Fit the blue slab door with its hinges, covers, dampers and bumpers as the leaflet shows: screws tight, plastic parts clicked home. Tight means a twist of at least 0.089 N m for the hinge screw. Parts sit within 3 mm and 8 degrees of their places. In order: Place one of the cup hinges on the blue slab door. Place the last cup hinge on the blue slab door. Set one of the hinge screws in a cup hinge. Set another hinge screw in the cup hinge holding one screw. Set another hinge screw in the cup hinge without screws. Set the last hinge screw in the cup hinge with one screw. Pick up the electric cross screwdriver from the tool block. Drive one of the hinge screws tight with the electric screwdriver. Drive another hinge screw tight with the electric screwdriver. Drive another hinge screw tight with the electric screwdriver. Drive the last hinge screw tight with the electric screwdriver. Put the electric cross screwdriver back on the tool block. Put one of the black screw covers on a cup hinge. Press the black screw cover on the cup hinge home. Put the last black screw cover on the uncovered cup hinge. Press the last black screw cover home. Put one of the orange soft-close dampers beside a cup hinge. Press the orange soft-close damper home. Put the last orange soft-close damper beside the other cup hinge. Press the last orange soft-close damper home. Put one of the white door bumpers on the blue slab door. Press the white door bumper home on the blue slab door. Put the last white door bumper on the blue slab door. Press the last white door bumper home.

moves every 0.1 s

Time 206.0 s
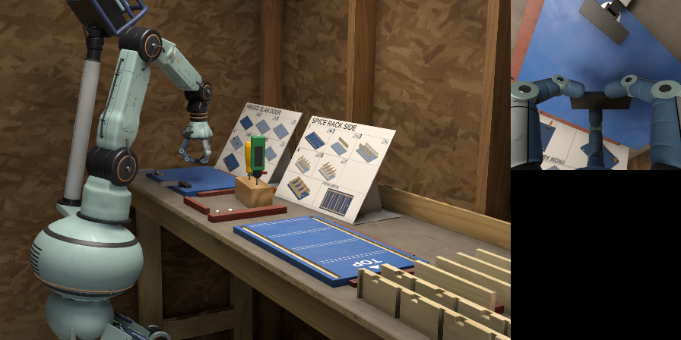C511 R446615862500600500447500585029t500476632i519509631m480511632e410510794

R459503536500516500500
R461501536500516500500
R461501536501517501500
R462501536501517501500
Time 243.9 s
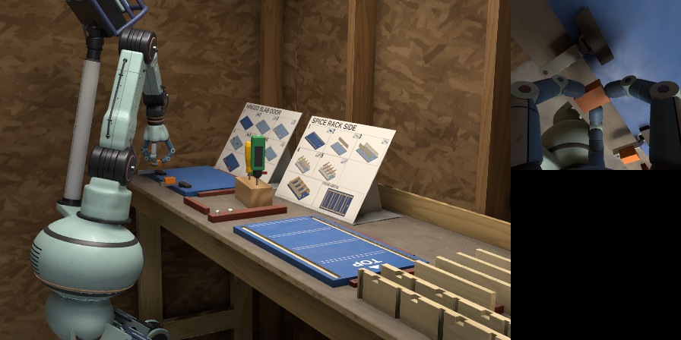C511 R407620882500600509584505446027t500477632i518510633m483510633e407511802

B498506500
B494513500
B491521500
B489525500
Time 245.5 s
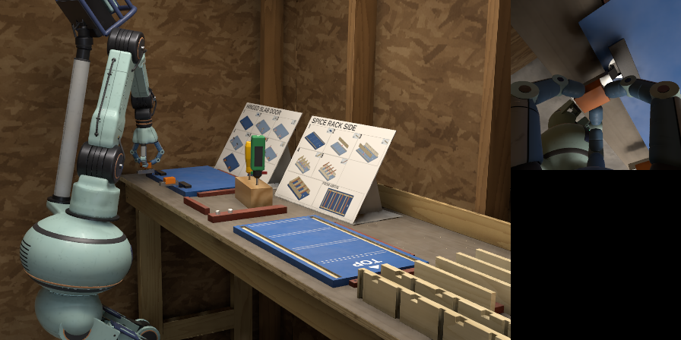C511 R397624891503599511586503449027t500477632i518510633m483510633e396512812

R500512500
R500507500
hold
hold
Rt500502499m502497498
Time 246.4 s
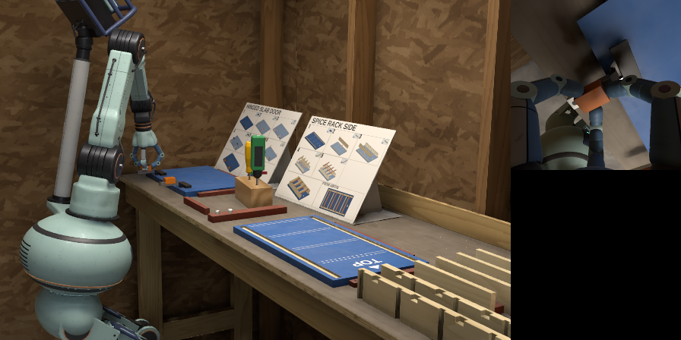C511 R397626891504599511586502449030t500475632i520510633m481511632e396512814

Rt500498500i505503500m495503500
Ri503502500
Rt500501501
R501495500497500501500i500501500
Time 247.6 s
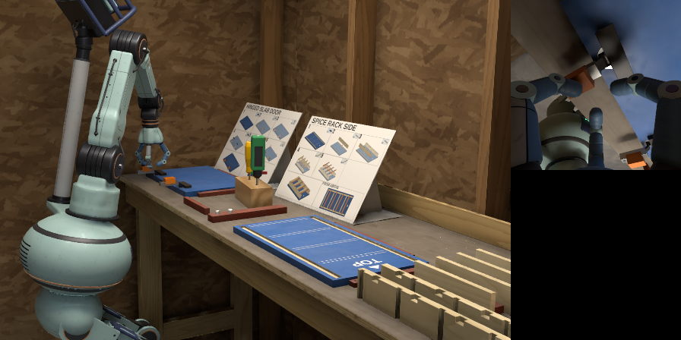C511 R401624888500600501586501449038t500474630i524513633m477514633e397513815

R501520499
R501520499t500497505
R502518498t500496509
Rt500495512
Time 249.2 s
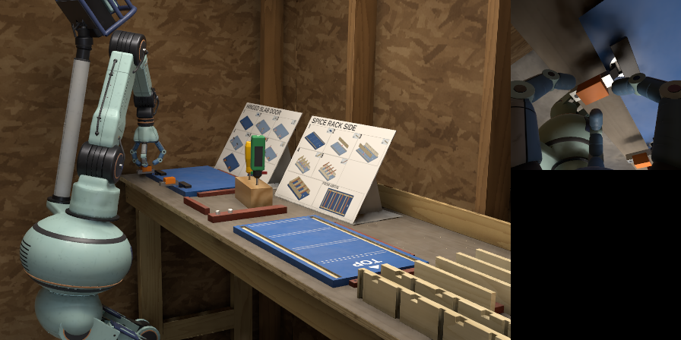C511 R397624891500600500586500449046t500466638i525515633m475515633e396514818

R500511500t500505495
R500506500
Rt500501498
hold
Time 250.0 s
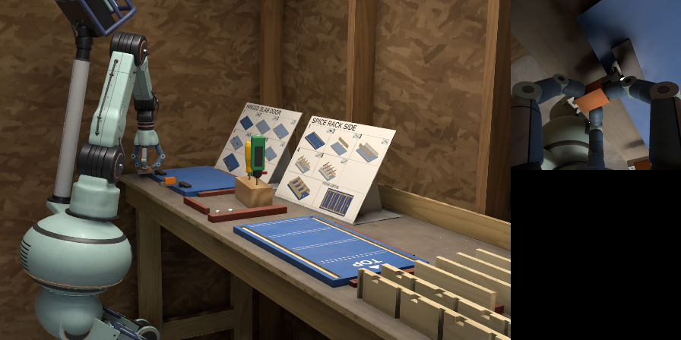C511 R397627891500600500586500449029t500476633i518511632m481511632e397514819

Rt500499499i498498499m502498499
Rt500503499i494496498m506497498
Rt500505497i493496496m507496496
Rt500503498i495497497m505497497
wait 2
R499499500
R499497500
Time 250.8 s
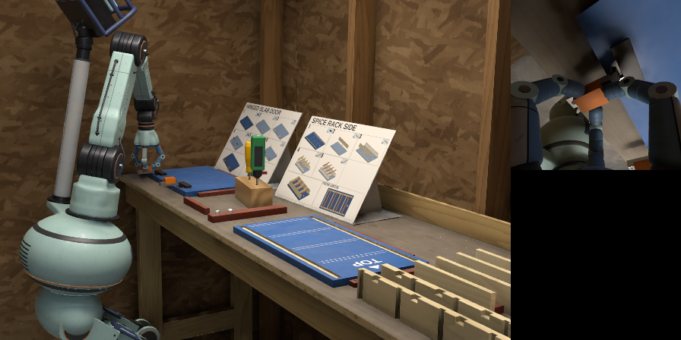C511 R397627891500600500586500449026t500476632i516509632m483510632e397514819

R499496500i495497497m505496497
Rt500503498
Ri494497496
Rm505496496
hold
Rt500502499i497498498m503498498
Rt500499500i500499500m500499500
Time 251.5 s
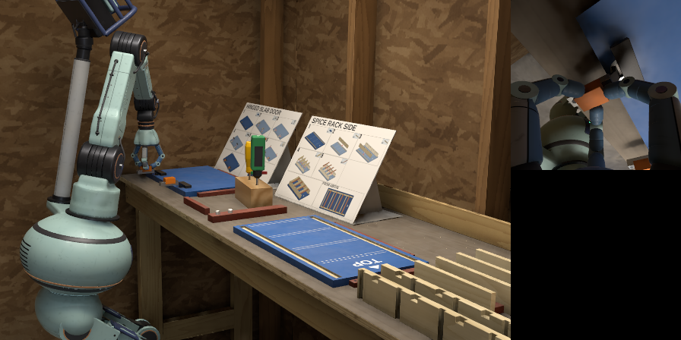C511 R397626891500600500586500449025t500477632i516509633m484510632e397514819

Rt500498500i502501500m498501500
Rt500495500i504502500m496502500
Rt500495500i506504499m493503499
Rt500498501i506504500m494503500
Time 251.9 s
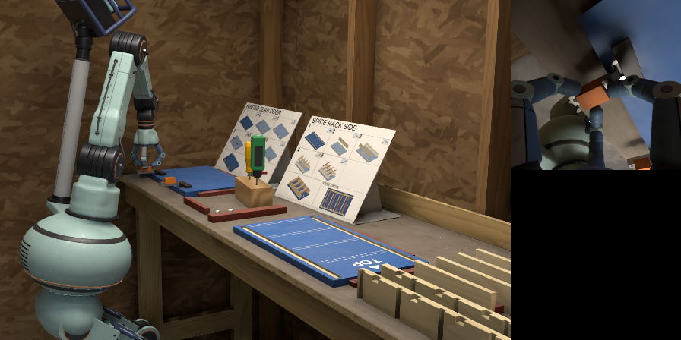C511 R397626891500600500586500449036t500472632i521512632m479513632e397514818

Ri504502500
Rt500501500i501501500m499500500
Rt500501500
hold
R500495500
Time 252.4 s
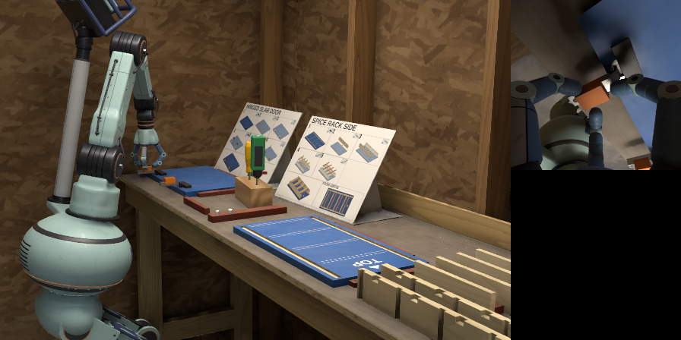C511 R397625891500600500586500449039t500473633i523514633m477513632e397514818

R500486500
R508482490500499500500t500505500i496497500m504498500
R521485473500497500500
R529489461499496500500i496497500m504498500
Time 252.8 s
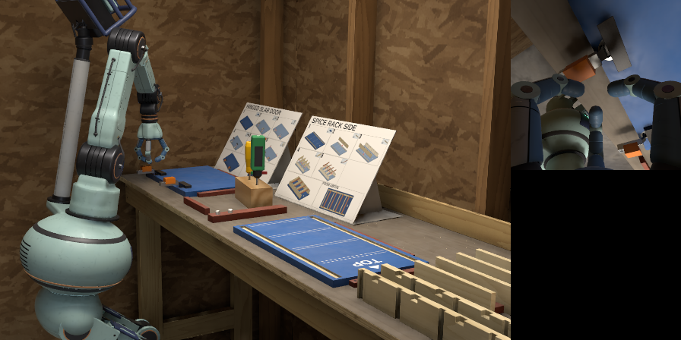C511 R403619884500600501587500451031t500477633i520511633m480512632e397511811

R530491458499496500500t500503500i496498500m504498500
R530491458500495500500t500499499i499499499m501499499
R531491457500495499500t500502499i496498498m504498498
R531492457499495499500t500500499i499499500m501499500
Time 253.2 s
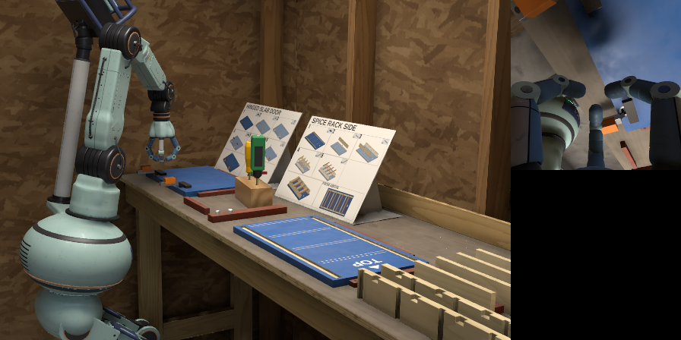C511 R416615865500600501591501458025t500478632i517510631m483510631e395508794

R531493456499495500500t500502499i496498498m503498499
R530494457499495499500t500499501i501501501m499501501
R530496456499495499500t500501500i498499499m502499499
R529498455499495499500t500499501i501501501m499501501
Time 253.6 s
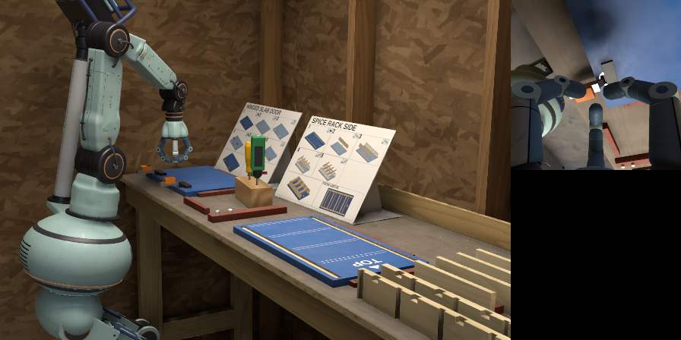C511 R430612846500600501594501465023t500479632i516509631m484509631e388506784

R529499455499495499500t500501500i501501501
R528500454499495499500
R528501453499495500500
R527501453498495500500t500501501
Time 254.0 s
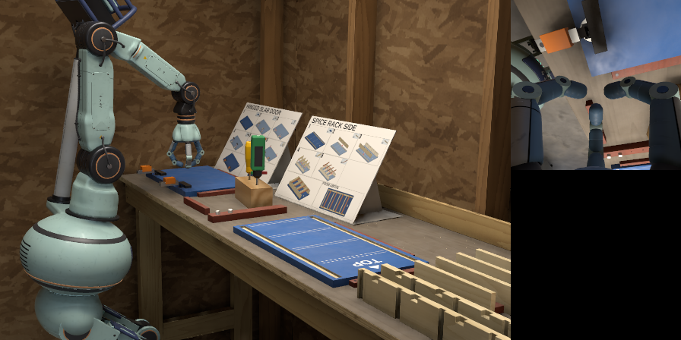C511 R442612825499600501596501472024t500480632i517510632m483510632e379506783

R525501452498496499500
R524501452499496499500
R522501452499495499500
R521500450498495500500
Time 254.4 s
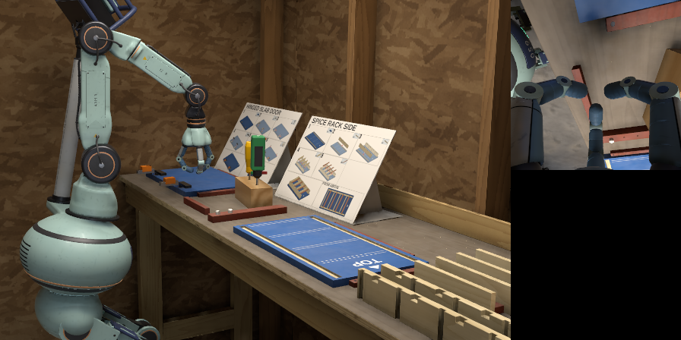C511 R452613805500600501598500479024t500480633i517510632m483510632e377506789

R520499449498495500500
R519499449499495499500
R518499449499495499500
R517501448498495500500
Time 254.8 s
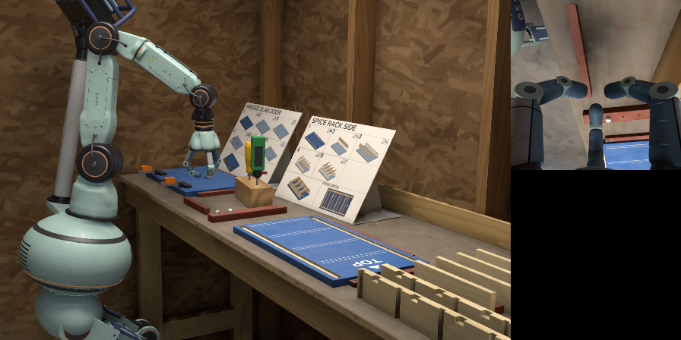C511 R460612782500600501599500486024t500480633i517510632m483510632e384507795

R517504449498495500500
R516508450499495500500
R515514451499495500500
R515521454499495500500
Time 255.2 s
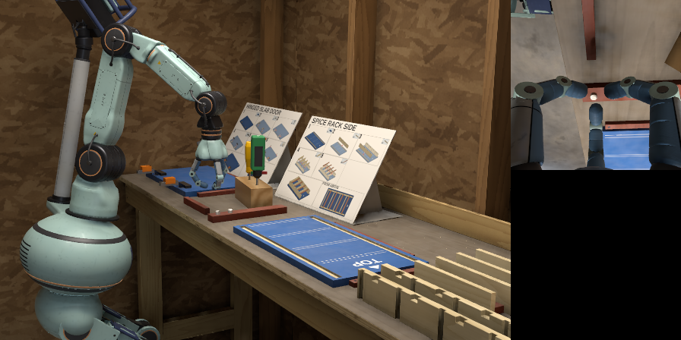C511 R466617761500600501600501494024t500480633i517510632m483510632e397508793

R514529457499496500500
R511527468499497499500
R505514485499498499500
hold
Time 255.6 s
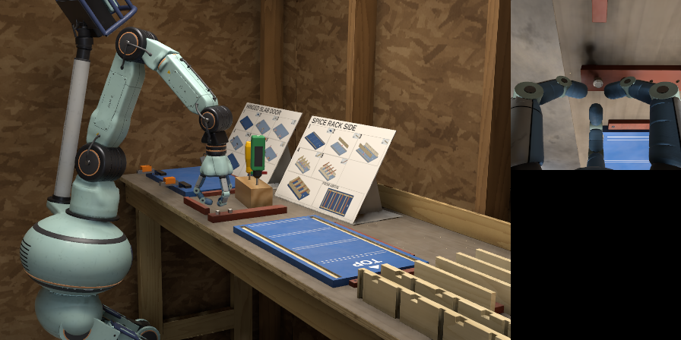C511 R470625750500600501600500498024t500480633i517510632m483510632e409511786

R500500500499500500500
hold
R501501500
R501506501
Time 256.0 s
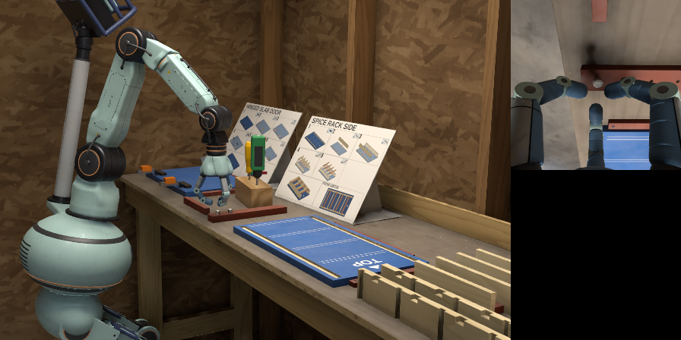C511 R470625750500600500600500498024t500480633i517510632m483510632e409511786

R502514502
R503518502
R502516501
R500511500
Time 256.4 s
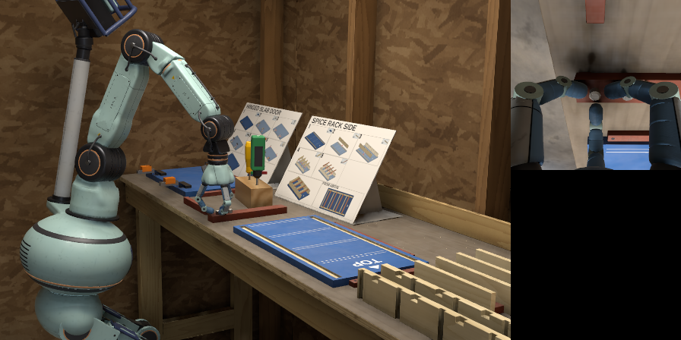C511 R471632751500600500600500498024t500480633i517510632m483510632e413513785

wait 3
Rt500499500
Rt500504500i496497500m504498500
hold
Rt500504500m504498500
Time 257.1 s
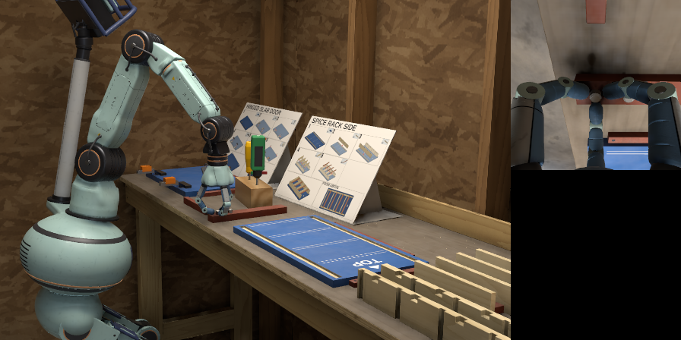C511 R471633751500600500600500498018t500483632i514508632m485509632e414513784

Rt500504500i496498500m504497500
Rt500504500i496498500m504497500
hold
Rt500500499i498499498m501499498
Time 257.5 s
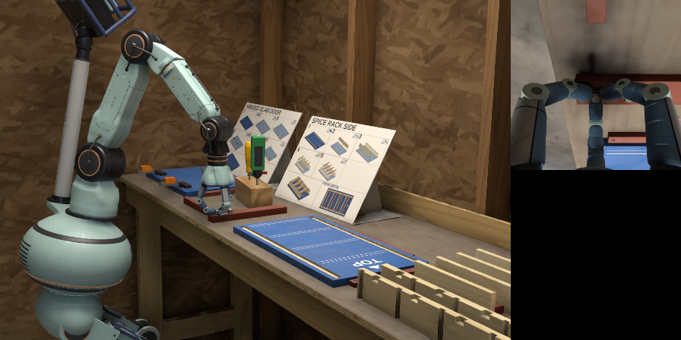C511 R471633751500600500600500498011t500487633i512507633m489507633e414513784

Rt500502497i496497496m504498496
Rt500502498m503498497
Ri497498498
R500499500
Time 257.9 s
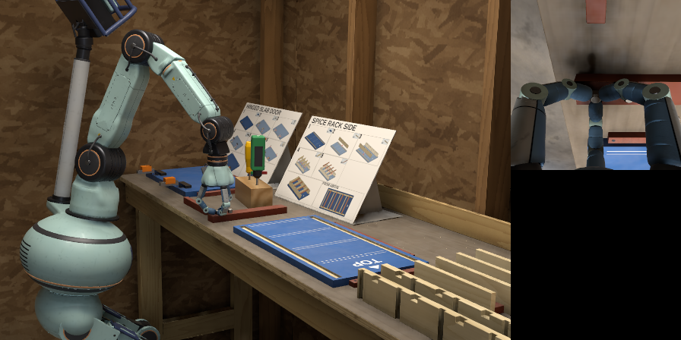C511 R471633751500600500600500498011t500486632i511506631m489506631e414513784

R500495500
R500489502
R499476512500500499500
R498465523499500498500
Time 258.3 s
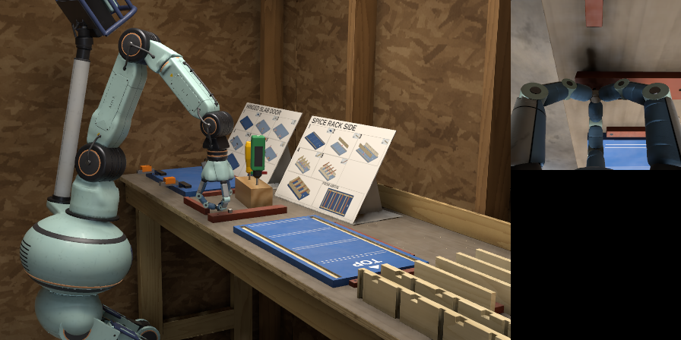C511 R471627753501600500600499498011t500486632i511506632m489506631e410511787

R495466534499500496500
R493475542500500495500m503499498
R493485546500500494500
R494492549501500493500
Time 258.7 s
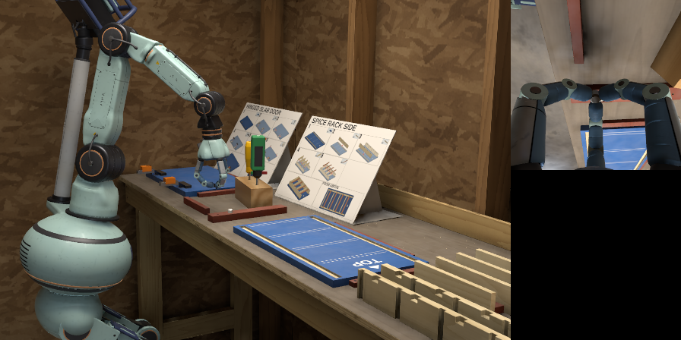C511 R468616770508600498600492498011t500486632i511506632m489506631e392507794

R494498550502499493500i496497497
R495502549502498493500
R497503549503496494500
R498503551504494496500
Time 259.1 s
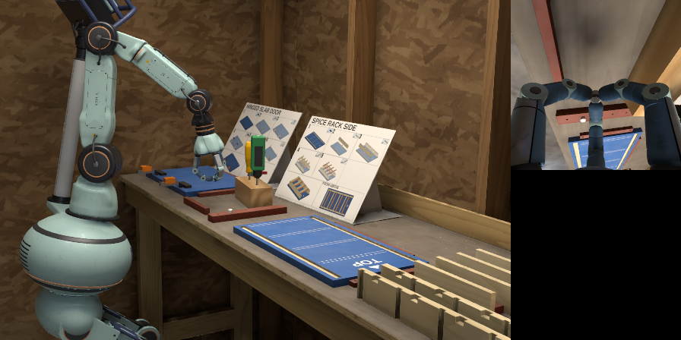C511 R466615792518598501598482501010t500486632i511506631m489506631e381506793

R501503551503493498500
R502503551503493500500
R505502550502494502500
R508501550501494504500
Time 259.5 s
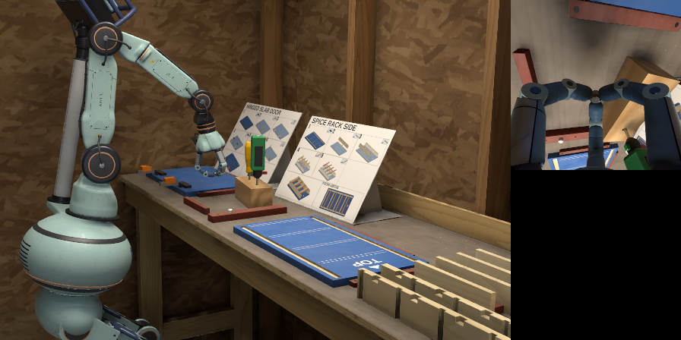C511 R467616814519598505598481509010t500486632i511506631m489506631e385506791

R511500549500493506500
R514500548499493506500
R520500547498493507500
R526500544498494507500
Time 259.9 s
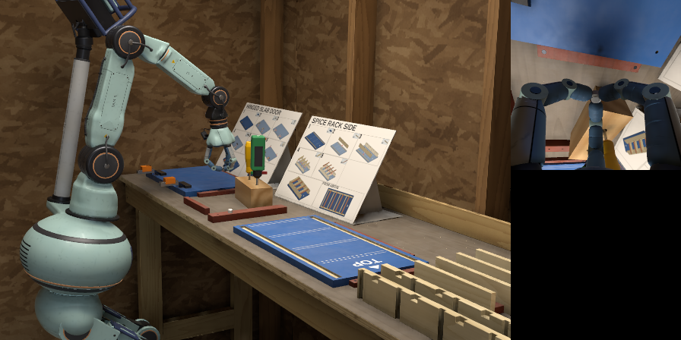C511 R473616835509600504598491520010t500486632i511506631m489506631e401509797

R530505541498494506500
R530513537498493505500
R527524533498493503500
R521530528499494501500
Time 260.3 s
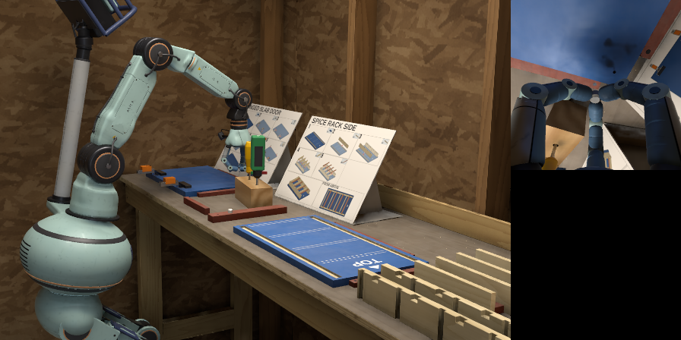C511 R485622852500600500596500529010t500486632i511506631m489506631e420519810

R511520516
R503506505501499500500
Rt500503498i497497498m503498499
R500500499
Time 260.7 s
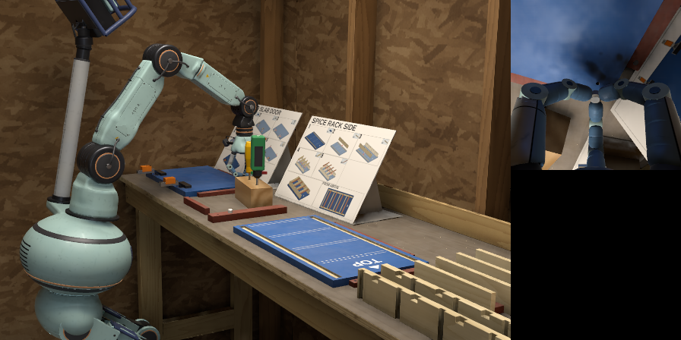C511 R488627856500600500595500532010t500486632i511506631m489506631e424523813

hold
hold
R500500499
R500500498
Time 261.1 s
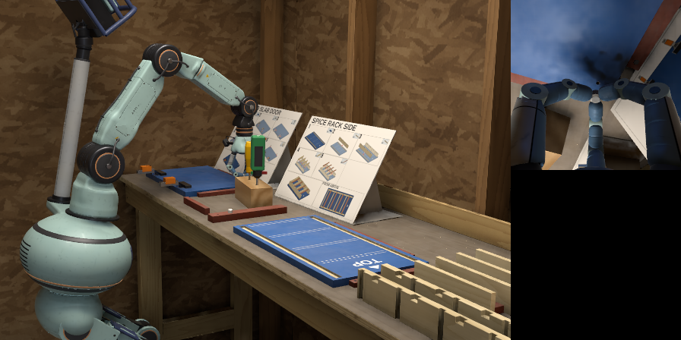C511 R488627856500600500595500532010t500486632i512506632m489506632e424523813

hold
hold
hold
R501508503499500500500
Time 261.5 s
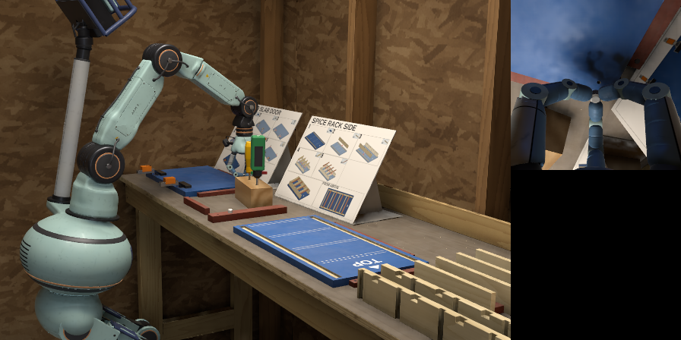C511 R488627856500600500595500532010t500486632i512506632m489506632e424522813

R501516505499500499500
R501516504
R500511501
hold
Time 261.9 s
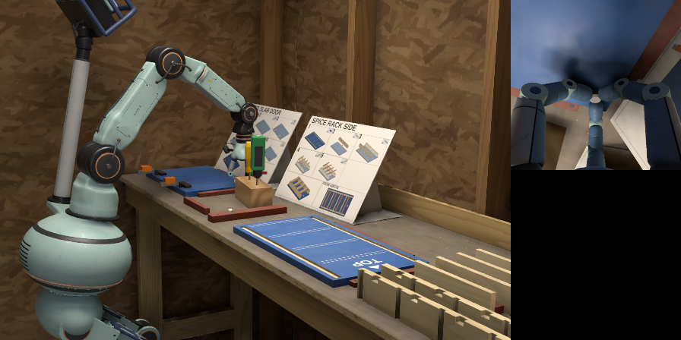C511 R488633857501600499595500532010t500487631i511506632m489506632e426525815

R500501500t500501499i498499499m501499499
Rt500502499i498498499
Rt500501499i498499499
hold
Rt500501500i499500500m501500500
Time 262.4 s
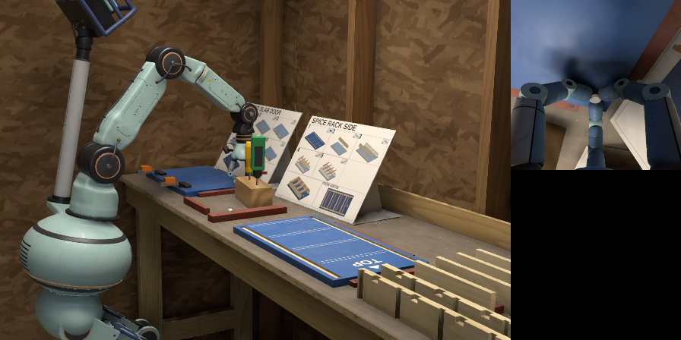C511 R488633857501600499595499532011t500486631i511506632m489506632e426525815

Rt500499500i501500500m499501500
Rt500497500i503501500m497502500
Rt500496500i503502500m497502500
hold
